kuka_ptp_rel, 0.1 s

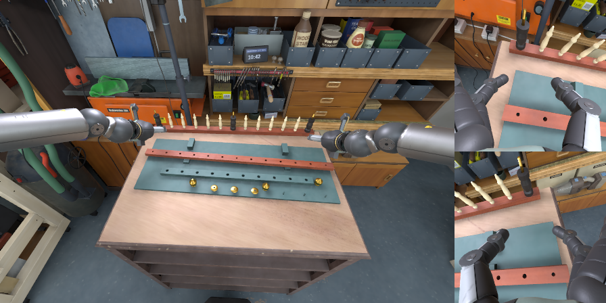R joints 99 57 -125 99 -22 -28 -141, 705 -340 105, 74 2 -67, -9 -99 -13, 68, tips 0 -43 145, 23 103 129, 0 43 147, -23 102 129. L joints 98 55 -124 95 -22 -24 -142, 725 339 103, 73 -3 -68, 7 -99 13, 67, tips 0 43 145, 23 -103 129, 0 -42 147, -23 -102 129. Torso joints 883. Base. Head 3 48. Camera 135 4 648, 67 3 -74, 5 -100 0

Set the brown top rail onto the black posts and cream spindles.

R: PTP_REL {A1 0.39, A2 3.60, A3 -1.45, A4 2.71, A5 1.90, A6 1.15, A7 -2.02}
R: GRIP(85.7)
L: PTP_REL {A1 0.05, A2 2.70, A3 -0.81, A4 1.51, A5 1.51, A6 2.69, A7 -2.44}
L: GRIP(85.3)
SET_torso({t1 -1.7})
